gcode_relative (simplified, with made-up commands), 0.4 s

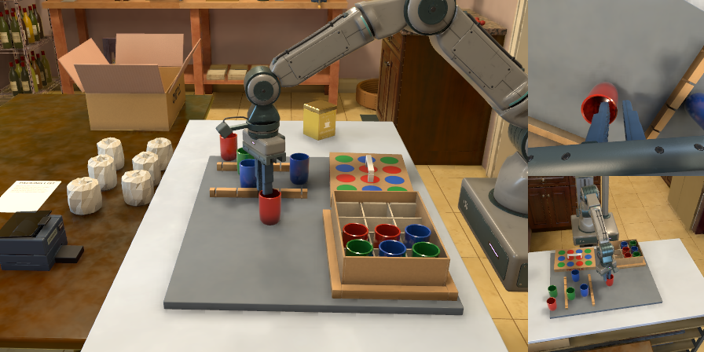R 652 43 92, -2 4 -100, 50 -87 -4, 17. Base. Camera 613 1116 632, 3 -90 -43, -100 -4 0

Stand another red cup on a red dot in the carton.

G91 G1 X-0.6 Y0.0 Z-8.9
